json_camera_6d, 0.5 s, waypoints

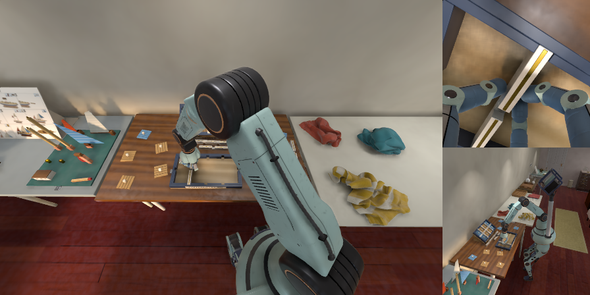R -150 95 776, -4 59 81, 100 2 3, 14, tips 0 -21 146, 8 9 142, -8 9 142. Base. Camera 713, 0 -58 -82
{"arm": {"position": [-0.150, 0.095, 0.776], "rotation": [-0.002, -0.809, 0.587, 0.999, 0.021, 0.031], "gripper": 0.014, "thumb": [0.000, -0.021, 0.146], "index": [0.008, 0.009, 0.142], "middle": [-0.008, 0.009, 0.142]}, "base": [0.000, 0.000, 0.000]}

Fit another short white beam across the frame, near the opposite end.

{"arm": {"position": [-0.149, 0.087, 0.766], "rotation": [-0.002, -0.809, 0.587, 0.999, 0.020, 0.031], "gripper": 0.034, "thumb": [0.000, -0.027, 0.146], "index": [0.022, 0.013, 0.146], "middle": [-0.021, 0.013, 0.147]}, "base": [0.000, 0.000, 0.000]}
